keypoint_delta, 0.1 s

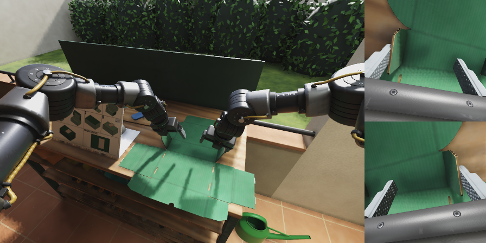R 137 519 475, -10 91 40, 92 24 -31, 100. L -43 519 536, 32 91 25, 92 -24 -31, 100. Base. Head 3 39. Camera 1454, 0 63 78, 100 0 0

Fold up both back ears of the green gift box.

R497501501503500499494499502 L505501499496500500505498498 B500500500 E500500
